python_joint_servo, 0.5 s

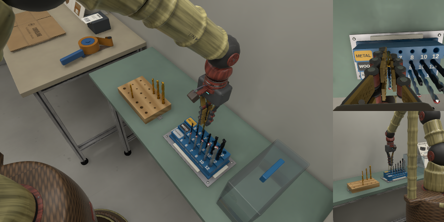R joints -7 25 23 83 0 49 -6, 660 76 989, -1 0 -100, 23 -97 0, 4. Torso joints 261. Camera 360 -275 1576, 25 59 -77, 92 -40 -1
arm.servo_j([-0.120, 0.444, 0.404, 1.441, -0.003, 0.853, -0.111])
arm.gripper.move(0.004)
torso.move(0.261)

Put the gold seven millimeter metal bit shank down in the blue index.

arm.servo_j([-0.120, 0.446, 0.405, 1.441, -0.002, 0.850, -0.111])
arm.gripper.move(0.019)
torso.move(0.263)
